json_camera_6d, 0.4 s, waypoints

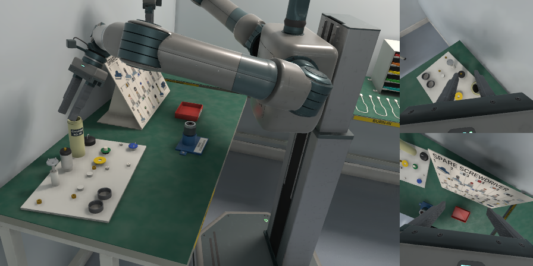R -202 -386 1412, -8 87 49, -7 -50 87, 128. L -405 -61 1083, -45 89 5, -72 -40 57, 49. Camera 701, 8 -87 -49
{"right": {"position": [-0.202, -0.386, 1.412], "rotation": [-0.994, -0.036, -0.103, -0.071, -0.496, 0.866], "gripper": 0.128}, "left": {"position": [-0.405, -0.061, 1.083], "rotation": [-0.529, -0.222, -0.819, -0.718, -0.397, 0.572], "gripper": 0.049}}

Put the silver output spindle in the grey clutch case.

{"right": {"position": [-0.202, -0.386, 1.412], "rotation": [-0.994, -0.037, -0.103, -0.071, -0.497, 0.865], "gripper": 0.128}, "left": {"position": [-0.422, 0.033, 1.003], "rotation": [-0.669, 0.281, -0.688, -0.735, -0.388, 0.556], "gripper": 0.043}}
